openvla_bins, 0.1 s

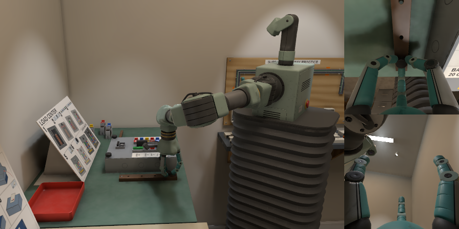R 455 -189 1556, -7 -91 -41, -47 -33 82, 142, tips 0 -82 147, 71 41 147, -71 41 147. L -16 235 1215, -1 96 29, -56 -25 79, 20, tips 0 17 146, 16 -9 146, -16 -9 146. Base. Camera 604, 1 -96 -29

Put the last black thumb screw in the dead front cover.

128 128 128 128 128 128 255 128 128 128 128 128 128 128 128 128 128 121 126 128 124 128 10 128 128 128 128 128 128 128 128 128 128 128 128
